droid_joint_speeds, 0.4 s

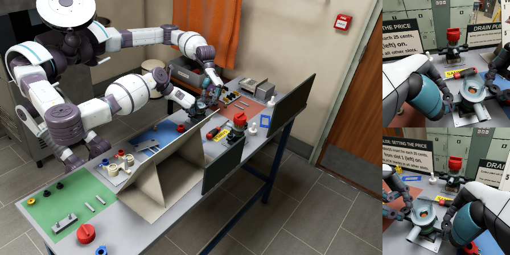R joints 125 29 -88 113 51 -70 109, 743 128 89, 6 48 -88, 99 -15 -1, 6, tips 17 40 152, 24 77 154, 9 54 85. L joints 113 66 -74 106 89 -52 40, 773 253 89, -7 -47 -88, -99 14 0, 7, tips 23 -38 153, 24 -76 155, 9 -54 84. Torso joints 327. Base. Camera 1272 -977 915, -34 72 -60, 88 47 6

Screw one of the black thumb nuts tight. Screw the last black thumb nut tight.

[0.02, -0.18, -0.02, 0.03, -0.14, -0.56, 0.63, 1.00, 0.002, -0.002, 0.002, 0.000, 0.000, 0.000, 0.000, 0.001, -0.013, -0.07, -0.14, 0.13, -0.32, 0.61, -0.21, -1.00, 1.00, 0.000, 0.000, 0.000, 0.000, 0.000, 0.000, 0.000, -0.002, -0.011, 0.000, 0.000, 0.000, 0.000]
